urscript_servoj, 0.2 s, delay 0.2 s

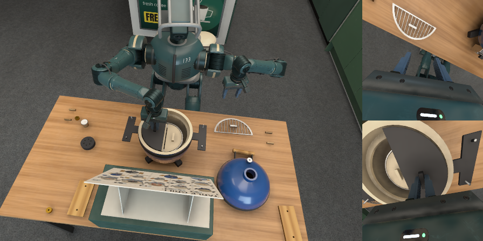R joints 109 17 -89 80 -74 100 -116, 483 -46 977, 1 -1 -100, 0 -100 1, 12. L joints 129 80 -88 132 -56 113 -106, 258 304 1001, 0 -1 -100, 25 -97 1, 58. Torso joints 257. Base. Camera 1036 83 1879, -56 -1 -83, -10 99 5
servoj([1.9007, 0.3020, -1.5512, 1.3951, -1.2875, 1.7410, -2.0239]) # right
rq_move(228) # right
servoj([2.2473, 1.4005, -1.5372, 2.3106, -0.9730, 1.9759, -1.8460]) # left
rq_move(119) # left
set_torso([0.257])
set_base([0.000, 0.000, 0.0000])

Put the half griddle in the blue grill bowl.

servoj([1.8889, 0.3093, -1.5559, 1.4110, -1.2965, 1.7279, -2.0180]) # right
rq_move(254) # right
servoj([2.2480, 1.4021, -1.5366, 2.3127, -0.9724, 1.9760, -1.8455]) # left
set_base([0.000, 0.000, -0.0001])
